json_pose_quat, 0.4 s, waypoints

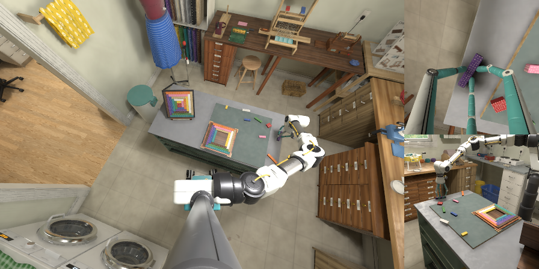R 454 -717 14, 0 0 -100, 51 86 0, 26, tips 0 -20 200, 17 10 200, -16 10 200. Base. Camera 32 -14 1166, 36 0 -93, -1 -100 -1
{"arm": {"position": [0.454, -0.717, 0.014], "rotation": [0.002, 0.267, 0.964, 0.000], "gripper": 0.026, "thumb": [0.000, -0.020, 0.200], "index": [0.017, 0.010, 0.200], "middle": [-0.016, 0.010, 0.200]}, "base": [0.000, 0.000, 0.000]}

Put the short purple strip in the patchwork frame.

{"arm": {"position": [0.455, -0.717, 0.023], "gripper": 0.004, "thumb": [0.000, -0.011, 0.197], "index": [0.011, 0.005, 0.198], "middle": [-0.009, 0.004, 0.198]}}
